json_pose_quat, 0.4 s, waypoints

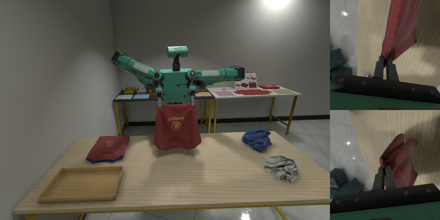R 578 -162 398, 42 0 -91, -91 0 -42, 5. L 575 68 399, 43 1 -90, -90 0 -43, 7. Base. Camera 1740 -141 797, -94 1 -35, 2 100 -3
{"right": {"position": [0.578, -0.162, 0.398], "rotation": [0.155, -0.690, 0.691, -0.151], "gripper": 0.005}, "left": {"position": [0.575, 0.068, 0.399], "rotation": [0.159, -0.691, 0.689, -0.152], "gripper": 0.007}, "base": [0.000, 0.000, 0.000]}

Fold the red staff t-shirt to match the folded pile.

{"right": {"position": [0.605, -0.156, 0.398], "rotation": [0.157, -0.686, 0.693, -0.154], "gripper": 0.000}, "left": {"position": [0.602, 0.074, 0.400], "rotation": [0.160, -0.690, 0.689, -0.153], "gripper": 0.005}, "base": [-0.026, -0.007, 0.001]}
